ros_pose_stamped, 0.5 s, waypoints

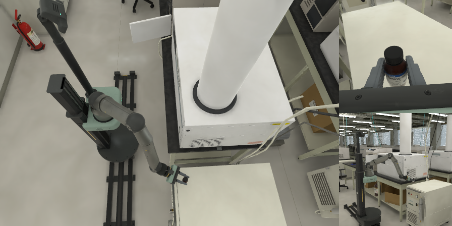R 578 -479 807, 86 -37 -36, -39 -92 1, 34. Base. Camera 432 -654 2174, 4 43 -90, 100 -5 2
pose: {position: {x: 0.5777, y: -0.4794, z: 0.8074}, orientation: {x: 0.807, y: -0.164, z: 0.555, w: 0.116}}
gripper: {position: 0.0343}
base: {forward: 0.0000, left: 0.0000, turn_left: 0.000}

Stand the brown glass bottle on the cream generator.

pose: {position: {x: 0.6016, y: -0.5168, z: 0.7548}, orientation: {x: 0.814, y: -0.129, z: 0.560, w: 0.087}}
gripper: {position: 0.0244}
base: {forward: 0.0000, left: 0.0001, turn_left: 0.000}
